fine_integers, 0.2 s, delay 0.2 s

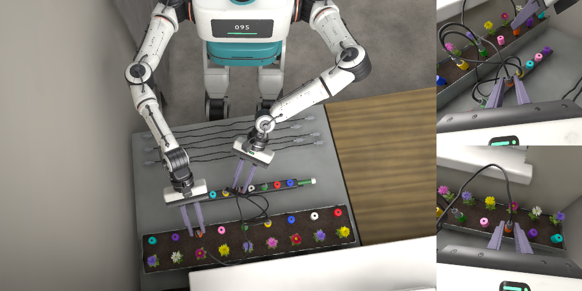R 791 -124 906, 68 20 -71, 28 -96 0, 27. L 636 7 865, 65 -28 -71, -40 -91 0, 27. Base. Camera 919 28 2081, -33 -8 -94, -6 100 -6
79108,-12354,90629,-27781,-3954,-11519,2713,63564,685,86514,27082,-5718,11177,2713,0,0,0

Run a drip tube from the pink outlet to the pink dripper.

76313,-13147,93404,-27829,-4131,-11453,2713,61126,1878,89096,27088,-5718,11168,2713,-6,10,5
